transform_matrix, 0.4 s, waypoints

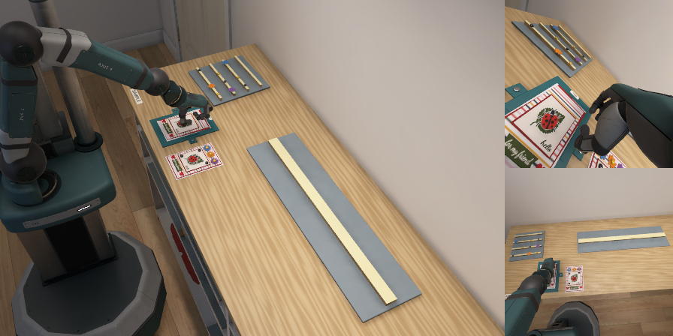R 11 500 42, 0 -1 -100, -7 100 -1, 15, tips 17 26 107, 17 69 108, 6 43 74. Base. Camera 1126 165 1063, -62 29 -73, 43 90 0
matrix: -0.997 -0.072 0.004 0.011 -0.072 0.997 -0.010 0.500 -0.003 -0.010 -1.000 0.042; gripper: 0.015; thumb: 0.017 0.026 0.107; index: 0.017 0.069 0.108; middle: 0.006 0.043 0.074
base: 0.000 0.000 0.000

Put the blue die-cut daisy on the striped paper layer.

matrix: -0.999 -0.037 0.002 0.026 -0.037 0.999 0.006 0.650 -0.002 0.006 -1.000 0.047; gripper: 0.016; index: 0.017 0.068 0.108; middle: 0.006 0.044 0.073
